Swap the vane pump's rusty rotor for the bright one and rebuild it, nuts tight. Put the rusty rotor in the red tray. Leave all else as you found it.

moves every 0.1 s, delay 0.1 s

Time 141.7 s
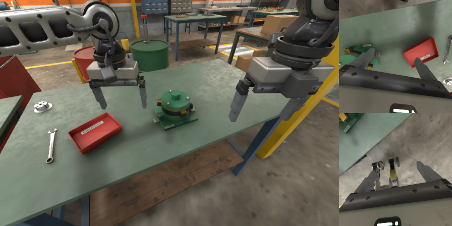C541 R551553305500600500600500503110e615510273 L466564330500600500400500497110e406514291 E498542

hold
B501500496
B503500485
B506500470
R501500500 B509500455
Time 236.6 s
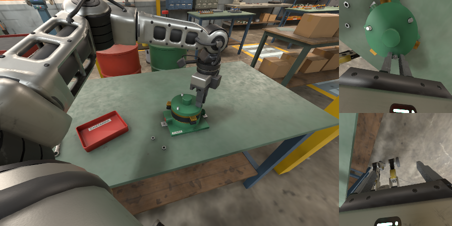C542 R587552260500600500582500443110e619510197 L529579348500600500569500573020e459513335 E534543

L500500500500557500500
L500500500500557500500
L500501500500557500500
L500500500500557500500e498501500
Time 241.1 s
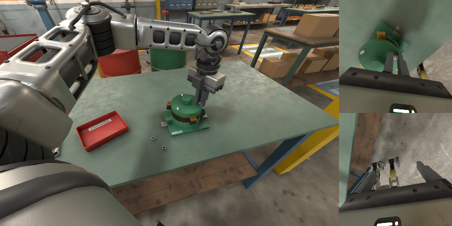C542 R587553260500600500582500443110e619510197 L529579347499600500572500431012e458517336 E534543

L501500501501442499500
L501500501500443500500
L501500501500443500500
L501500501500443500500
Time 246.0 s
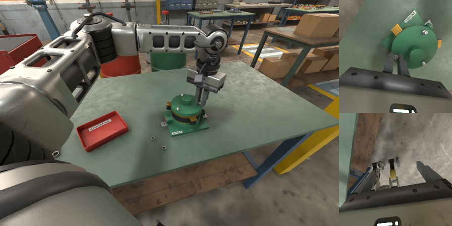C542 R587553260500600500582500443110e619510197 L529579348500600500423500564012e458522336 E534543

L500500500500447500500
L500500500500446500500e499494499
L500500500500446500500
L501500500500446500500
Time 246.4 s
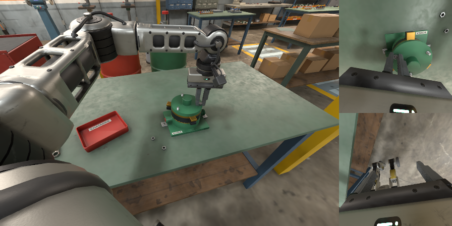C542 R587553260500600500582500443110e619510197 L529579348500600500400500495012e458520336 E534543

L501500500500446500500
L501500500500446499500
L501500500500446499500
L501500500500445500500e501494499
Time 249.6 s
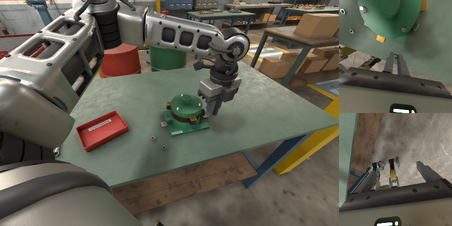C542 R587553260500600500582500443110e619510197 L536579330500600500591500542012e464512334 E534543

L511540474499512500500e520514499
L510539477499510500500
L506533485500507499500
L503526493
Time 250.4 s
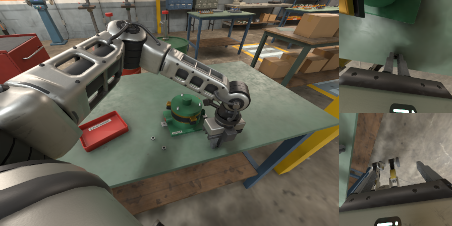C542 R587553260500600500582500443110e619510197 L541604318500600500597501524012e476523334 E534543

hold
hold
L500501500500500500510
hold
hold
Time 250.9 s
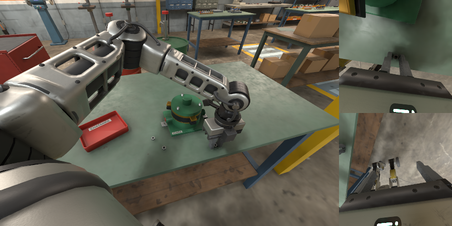C542 R587552260500600500582500443110e619510197 L541604318500600500597500524022e476523334 E534543

hold
L500497500
L500489500
L499477503
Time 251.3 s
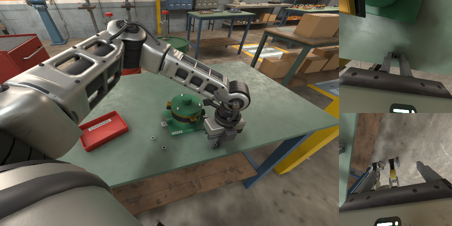C542 R587553260500600500582500443110e619510197 L541603318500600500597500524022e475523334 E534543

L496465507
L492458510500500500533
L490454513
L486456518
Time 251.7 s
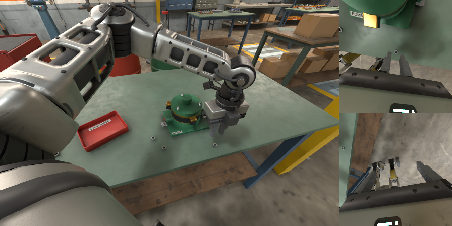C542 R587553260500600500582500443110e619510197 L539587322500600500597500524022e471516334 E534543

L481462525
L476471532
L472481537
L471489537
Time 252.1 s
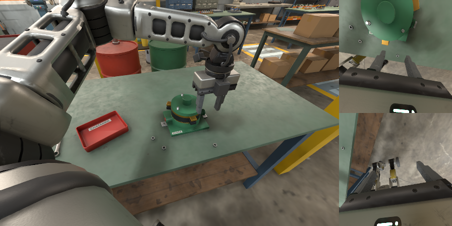C542 R587553260500600500582500443110e619510197 L530571334500600500597500524055e460510334 E534543

L472496536e475500499
L476500531
L483501523
L490501513
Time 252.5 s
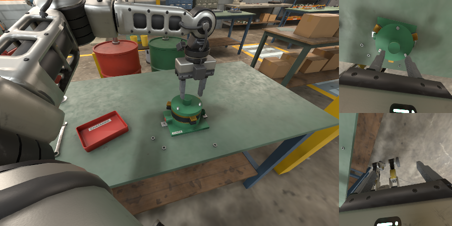C542 R587552260500600500582500443110e619510197 L519570348500600500597500524055e449511334 E534543

L496501505
hold
hold
hold
L501505499
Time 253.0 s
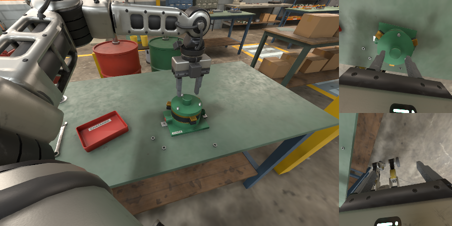C542 R587553260500600500582500443110e619510197 L517570351500600500597500524055e447511334 E534543

L500510499
L500515499
L500517500
L500515500
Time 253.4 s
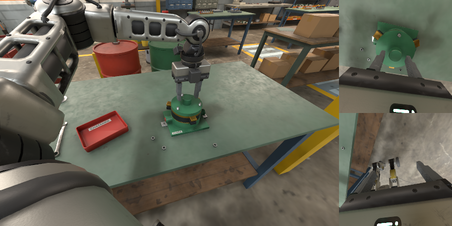C542 R587552260500600500582500443110e619510197 L517575350500600500597500524055e447513334 E534543

L500511500
L500506500
hold
hold
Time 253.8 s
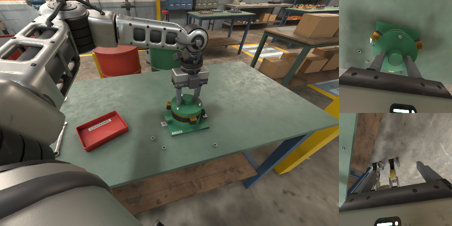C542 R587553260500600500582500443110e619510197 L517579350500600500597500524055e447515335 E534543

hold
L500499500500500500460
L500500500500500500460
L500500500500500500460
L500500500500500500490
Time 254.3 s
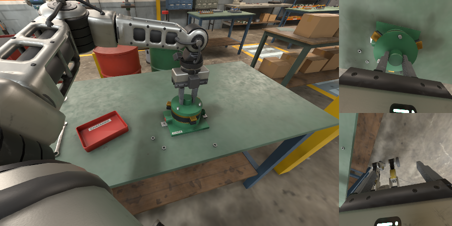C542 R587553260500600500582500443110e619510197 L517579350500600500597500524036e447515335 E534543

L500497500500500500490
L500492500500500500490
L500486500
L501480500
L501478500
L500474501
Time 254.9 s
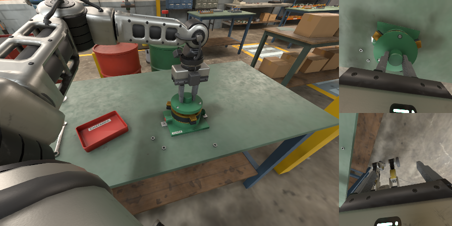C543 R587552260500600500582500443110e619509197 L517575350499600499597501524036e447514334 E534543

L497477505
L492485513
L485493524
L479496534
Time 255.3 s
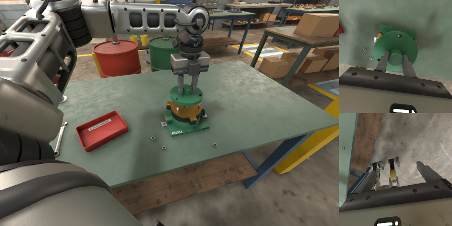C543 R587552260500600500582500443110e619510197 L515568353500600500597500524036e446512334 E534543

L475496539
L474496540
L475500538e499502501
L478507534e501504501
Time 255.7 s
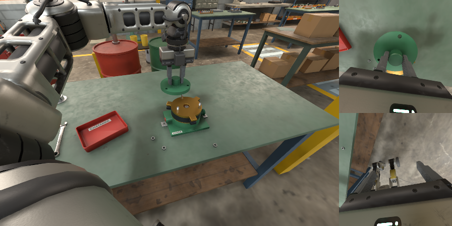C543 R587552260500600500582500443110e619510197 L505568370500600499597500524036e443514334 E534543

L483517528e502510502
L487530522e503515503
L490538517e504517503
L491541513e506519504
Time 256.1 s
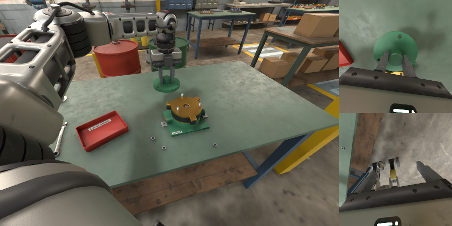C543 R587552260500600500582500443110e619510197 L497578383500600500597500524036e443519335 E534543

L494536509e507514503
L497529505
L500518502
L500510500
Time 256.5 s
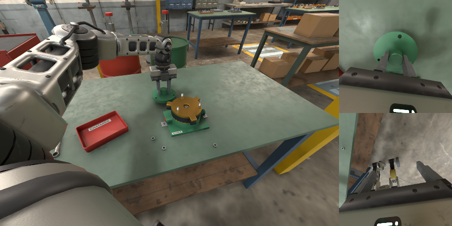C543 R587553260500600500582500443110e619510197 L494595388500600500597500524036e446526336 E534543

L500503500
hold
hold
hold
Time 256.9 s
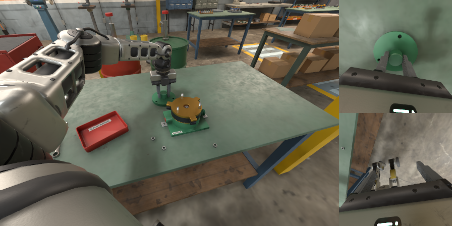C543 R587553260500600500582500443110e619510197 L493600388500600500597500524036e447528336 E534543

L501500499500500500516
hold
hold
hold
L500500499
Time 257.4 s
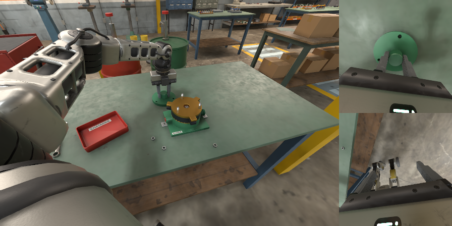C543 R587553260500600500582500443110e619510197 L494600388500600500597500524040e447528336 E534543

hold
L499498500
L499491500
L500482499
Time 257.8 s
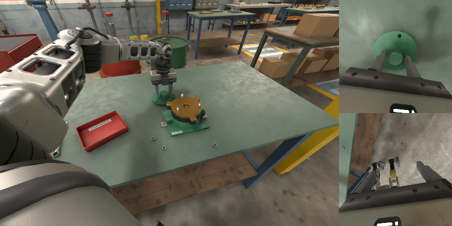C542 R587553260500600500582500443110e619510197 L494598388500600500597500524052e447528336 E534543

L500476499
L505473495500497500524
L512472488500493500500
L519470481500490501500
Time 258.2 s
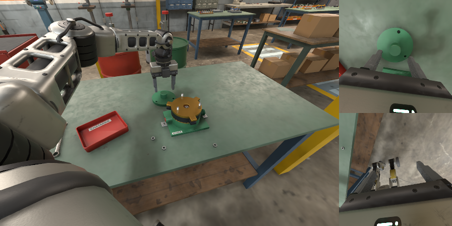C542 R587553260500600500582500443110e619510197 L495588387500600500596500527076e445523336 E534543

L524468477500488501500
L528472473500486500500
L531481470500484499500
L533490469500483500500
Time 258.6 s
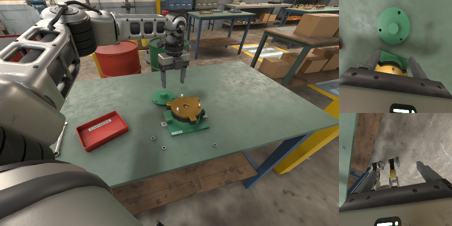C542 R587553260500600500582500443110e619510197 L506575376500600501589500545076e446517335 E534543

L533497468499483500500
L531500470499484500500e517492499
L526501474500486500500
L519504481500490500500
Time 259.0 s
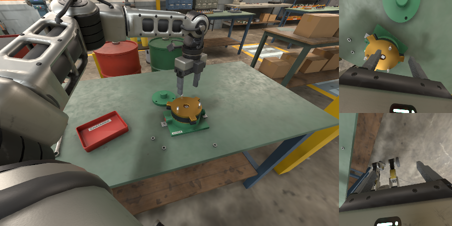C542 R587553260500600500582500443110e619510197 L520573362499600500575500566076e453513335 E534543

L511508489499494499500
L505509496
hold
hold
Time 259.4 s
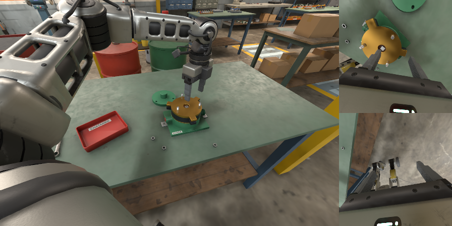C542 R587553260500600500582500443110e619510197 L525576358500600500570500572076e457513335 E534543

hold
L499506500
L499512500501500501500
L499514500
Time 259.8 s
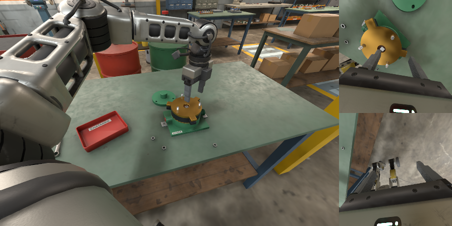C542 R587553260500600500582500443110e619510197 L524578358500600500570500571076e457514335 E534543

L500513500
L500511500
L500508500
L500504500
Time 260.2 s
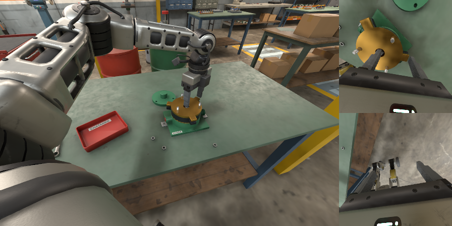C542 R587553260500600500582500443110e619510197 L524583358499600500570500571076e457516335 E534543

hold
hold
L500500500500500500460
L500501500500500500460
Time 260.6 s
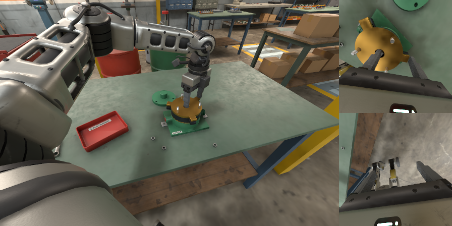C542 R587553260500600500582500443110e619510197 L524584358499600501570500571073e457517336 E534543

L500501500500500500460
L500501500500500500460
L500501500500500500460
L500500500
L500497500
L500492500
L500487500
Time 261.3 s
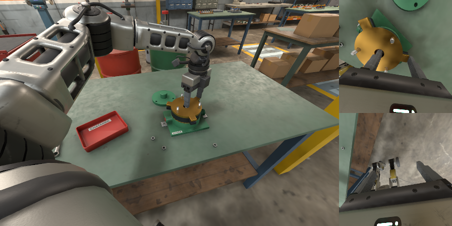C543 R587553260500600500582500443110e619510197 L524584358499600501570500571071e457517335 E534543

L500484499
L500484499
L500485499
L500485500
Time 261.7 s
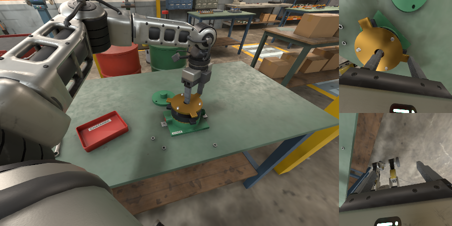C543 R587553260500600500582500443110e619510197 L524579358500600501570499571071e456515335 E534543

L499484500
L494484502
L487486506
L475491514
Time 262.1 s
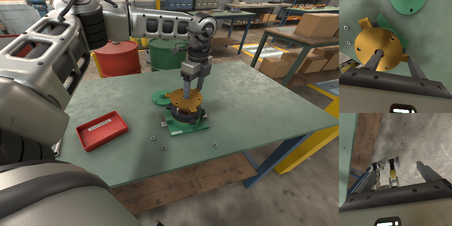C543 R587553260500600500582500443110e619510197 L522573359500600501570499571071e455513335 E534543

L464495520
L456497524
L454497525
L454497525
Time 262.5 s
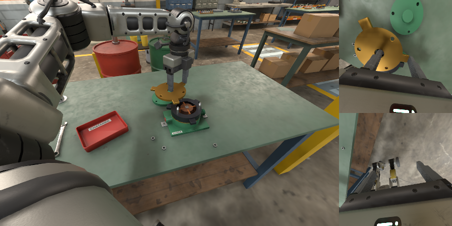C543 R587553260500600500582500443110e619510197 L506572368500600501570499571071e444514334 E534543

L454498525e478501495
L454501525
L454505525
L455512524
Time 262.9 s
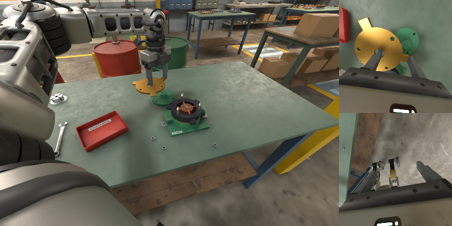C543 R587553260500600500582500443110e619510197 L486573380500600501570499571071e433515332 E534543

L457517523
L458519522
L459519523
L461519522
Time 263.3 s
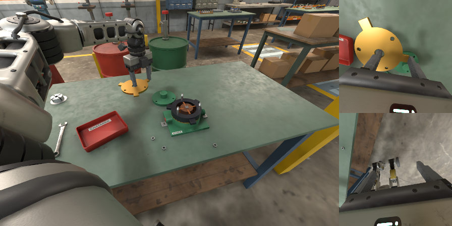C543 R587553260500600500582500443110e619510197 L467582391500600501570499571071e427520330 E534543

L465519519
L476523512
L489528506
L497527501
